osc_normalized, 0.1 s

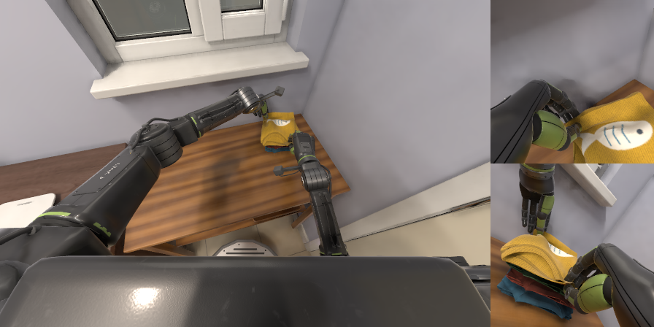R 519 -183 73, 63 4 -78, 78 -3 63, 0, tips 16 43 121, 21 57 124, 4 59 124, -13 57 122, -28 59 109. L 663 -91 92, 9 -39 -91, -100 -5 -7, 4, tips 16 -40 122, 21 -60 124, 5 -59 125, -12 -56 121, -28 -58 109. Base. Head 0 57. Camera 92 -1 595, 54 0 -84, 0 -100 0

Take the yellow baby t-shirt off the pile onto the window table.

[0.000, 0.000, 0.019, 0.000, 0.000, 0.000, 1.00, -0.002, 0.007, 0.001, 0.000, 0.000, 0.000, 0.000, 0.000, 0.000, 0.000, 0.000, 0.000, 0.000, 0.000, 0.000, 0.000, 0.000, 0.000, 0.000, 0.000, 0.000, 1.00, 0.000, 0.000, 0.000, 0.000, 0.000, 0.000, 0.000, 0.000, 0.000, 0.000, 0.000, 0.000, 0.000, 0.000, 0.000, 0.000, 0.000, 0.000, 0.000, 0.000]
